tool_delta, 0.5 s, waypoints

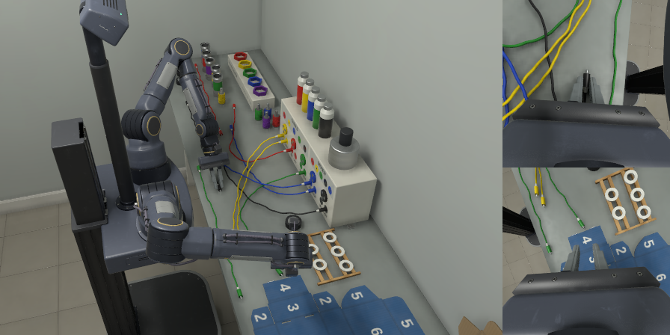R 109 1141 908, 0 88 47, 100 0 1, 24. L -125 1285 1410, 18 83 -53, -95 0 -33, 12. Base. Camera 1301, 0 65 76, 100 0 0

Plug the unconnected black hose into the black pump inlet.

R500500500500500500500 L573492458503494463488
